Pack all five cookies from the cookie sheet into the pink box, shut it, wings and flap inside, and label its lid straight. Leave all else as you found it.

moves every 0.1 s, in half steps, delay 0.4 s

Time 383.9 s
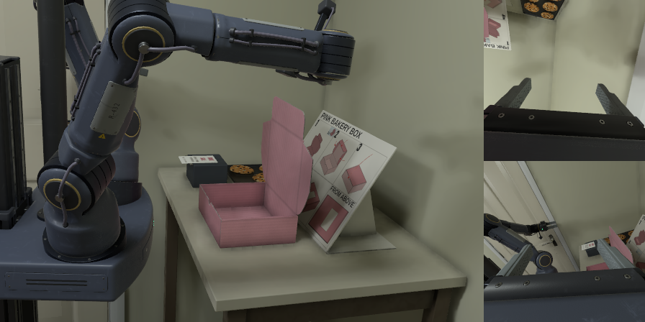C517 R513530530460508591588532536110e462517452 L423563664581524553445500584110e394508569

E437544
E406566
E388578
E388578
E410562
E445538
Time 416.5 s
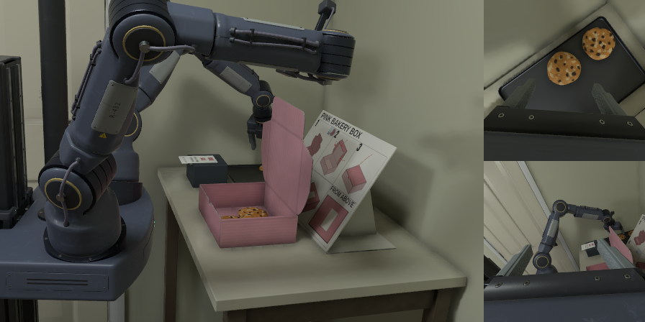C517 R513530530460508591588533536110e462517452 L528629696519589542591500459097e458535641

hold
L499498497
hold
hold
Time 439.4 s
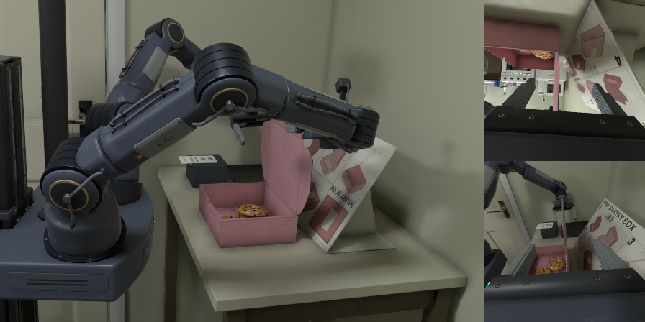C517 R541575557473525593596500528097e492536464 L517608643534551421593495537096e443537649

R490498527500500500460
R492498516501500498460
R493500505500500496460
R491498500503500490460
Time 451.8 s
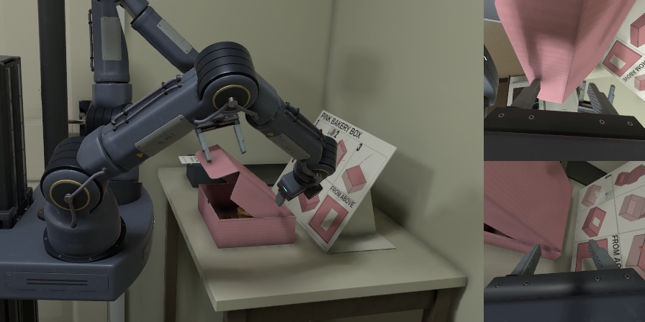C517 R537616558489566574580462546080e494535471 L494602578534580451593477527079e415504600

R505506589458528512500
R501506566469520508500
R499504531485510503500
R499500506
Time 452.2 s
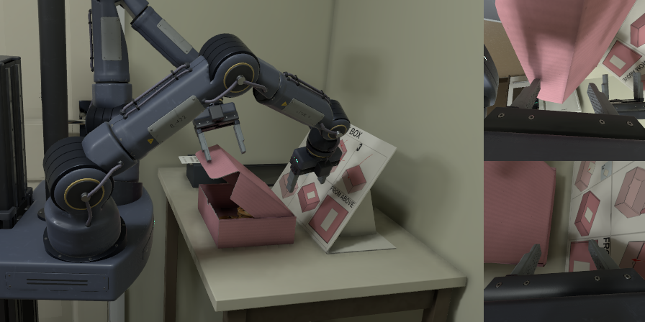C517 R545616575490586549590487541080e493535502 L494602578534580451593477527079e415504600

hold
hold
hold
R489528503501500498460 L499500497501500498496
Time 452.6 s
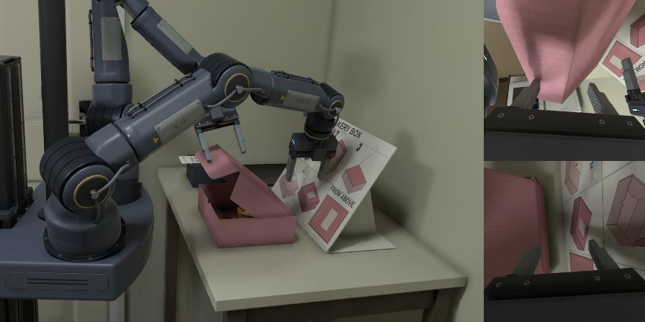C517 R545617589490595529596501529080e491546523 L494602578534580451593477528080e415504600

R480558508501502498460 L497500496
R473574508500502500460 L497502496
R476568508500502500460 L497502496500502500500
R472558506501502498463 L497502496
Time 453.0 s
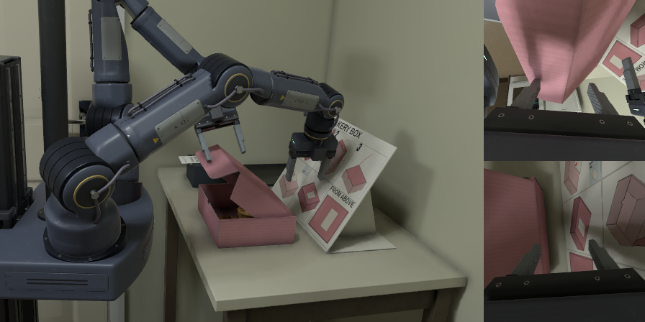C517 R545617589491595530596501528080e491546523 L494602578534580451593477527080e415504600

R470540505 L497502496
R475518500 L499508497
R484504496 L502514496
R491498495 L504522500501500498500
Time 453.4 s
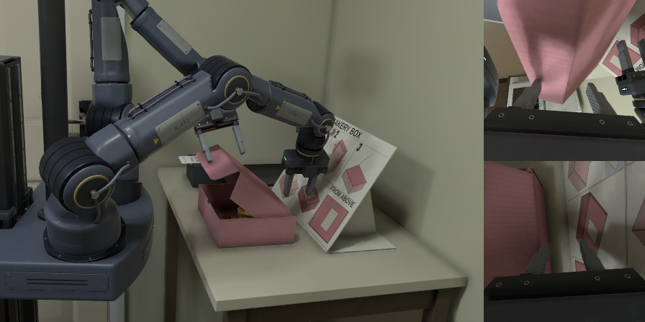C517 R541630591491595530596500527045e491547525 L494602578534580451593477527076e415504601

L504524500
L506526501502500496500
L509526500502500496500
L507528499503500495500
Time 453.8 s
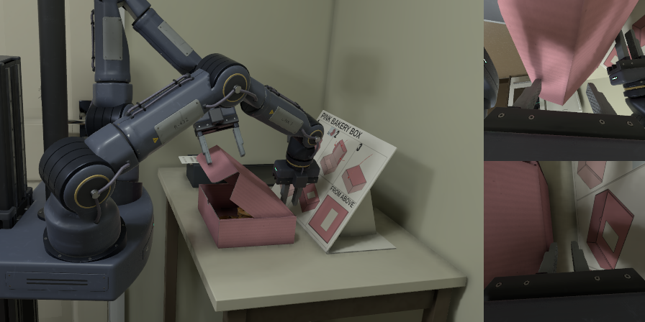C517 R537636591492595530596499527022e490546525 L494604578534580451594477526076e416505605

L505530498501500494500
L501532498501500494500
L496534498501500494500
L495532497
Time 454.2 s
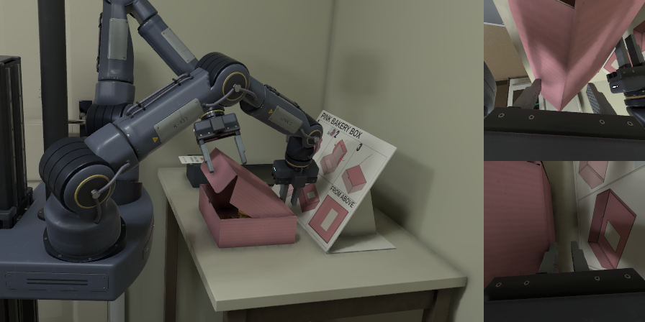C517 R536636591492595530596499527022e489545525 L496610578535580451593475526076e420508616

L495528497
L495528497
L495528497
L493524496
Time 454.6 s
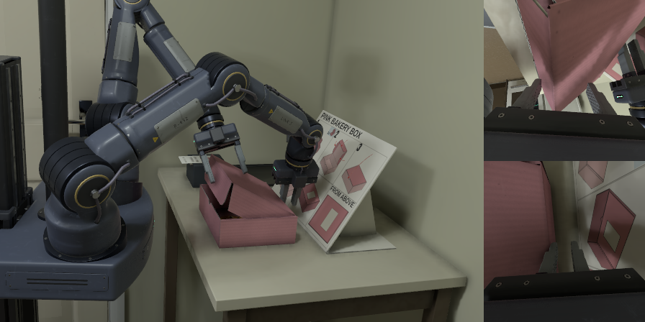C517 R536636591492595530596499527022e489545525 L496617578538579451592472526076e424514627

L493516496
L491514495
L490512497501500503500
L490510497497500514500
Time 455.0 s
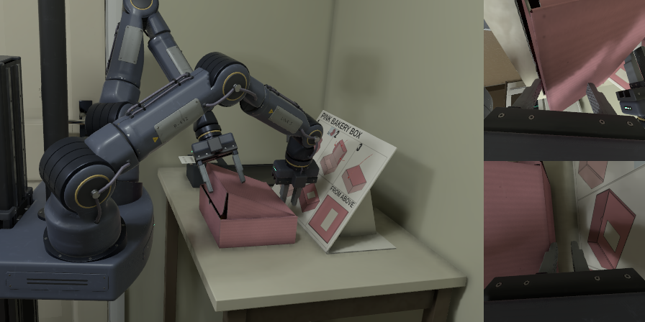C517 R536636591492595530596499527022e489545525 L496623578538579451592471526076e429518633

L491508495492500528500
L491510495490500536500
L492512498493500535500e539510498
L494514499493500530500e537516506
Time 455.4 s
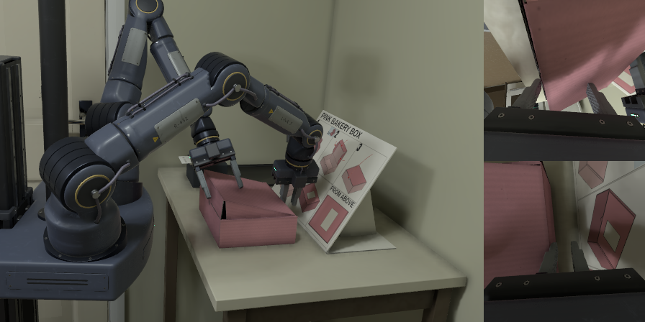C517 R536636591492595530596499527022e489545525 L494626578538579452592471526076e431520635

L496510498494500524500e533516506
L497508496496500516500
hold
L496502498
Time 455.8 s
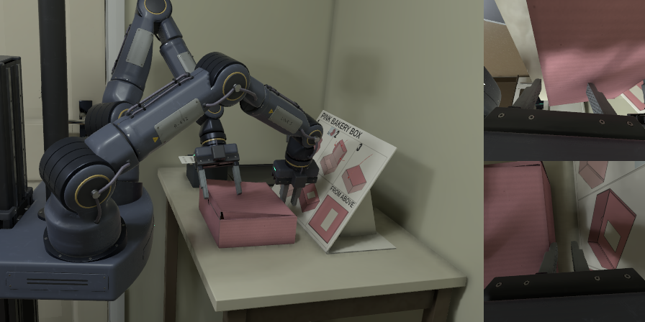C517 R536636591492595530596499527022e489545525 L493628577521582447596493527076e438520634

hold
hold
hold
hold
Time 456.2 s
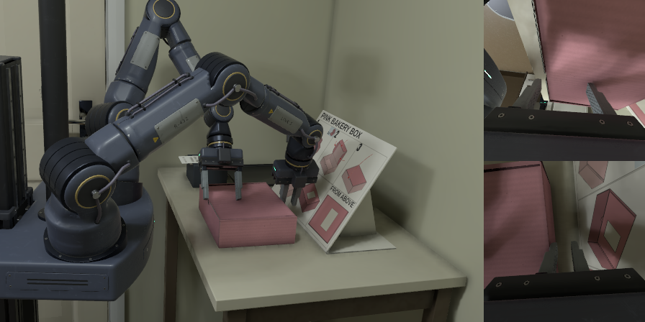C517 R536636591492595530596499527022e489545525 L493630577511582444596505527076e442522635

R499498497
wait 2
R504466488 L495476506
R508434480 L492452516
R509416473 L492438520
R509424475 L492442519
R507450483 L496462512
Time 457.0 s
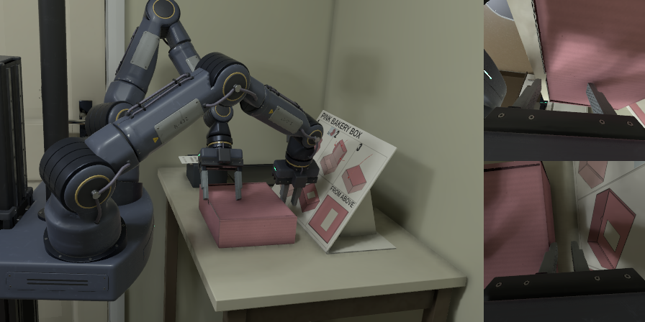C517 R536636591492595530596500527022e489545525 L493630577511582444596505527076e442522635

R502482492 L498486504
hold
R498498499
B499500501
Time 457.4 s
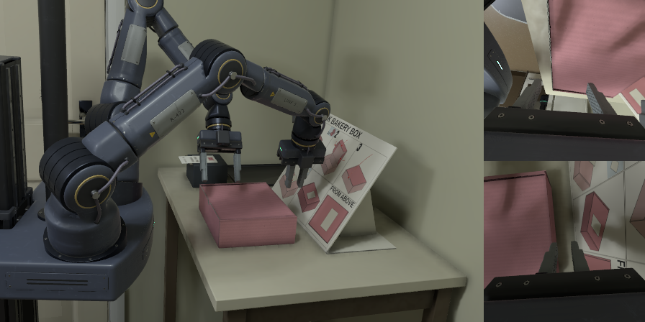C517 R539620586493595531596499527022e487539520 L491619582511583445596505527075e432515628

B492499508
B479497520
B464494535
B452491547
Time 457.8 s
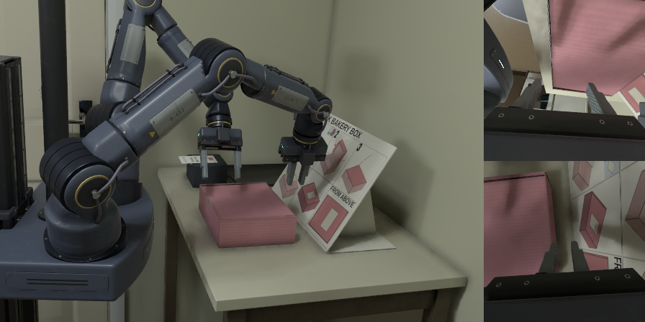C517 R539619586492595530596499527022e487538520 L492618582511582444596505527075e431514627

B443489556
R498498496500500500500 B441488559
B441488559
B448490552
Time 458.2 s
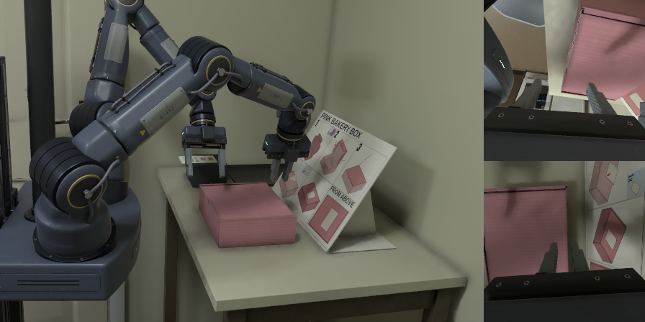C517 R525619593490595530594500533022e480537522 L478618585515582445594505534075e418514626

B456493543
B469495531
B485497516
hold
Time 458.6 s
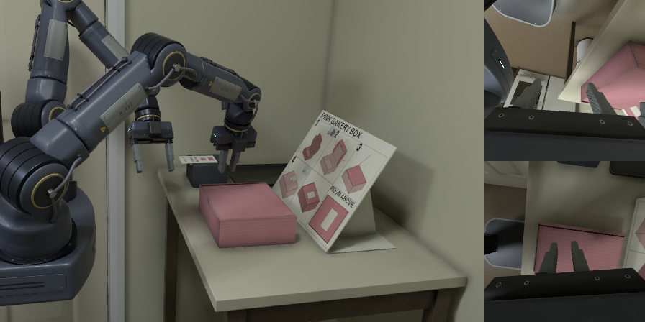C517 R490619604485595528587499549022e458538527 L445618589524582449587505549075e380514619

hold
hold
hold
hold
